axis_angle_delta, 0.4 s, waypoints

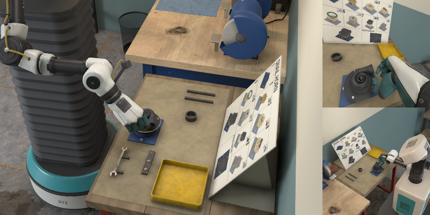R 480 -482 68, 22 28 -93, 79 -61 0, 4, tips 17 33 107, 18 61 108, 6 43 74, -10 40 66, -22 39 59. Base. Camera 726 -1465 1010, -14 75 -65, 98 18 0

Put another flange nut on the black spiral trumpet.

position: 3.3 -8.0 -3.6; rotation: -0.72 0.63 -0.30 25.6; gripper: 0.5; thumb: 0.0 0.0 0.0; index: -0.1 0.1 0.0; middle: 0.0 0.0 0.0; ring: 0.0 0.0 0.0; little: 0.1 0.0 -0.1
base: 0.0 0.0 0.0
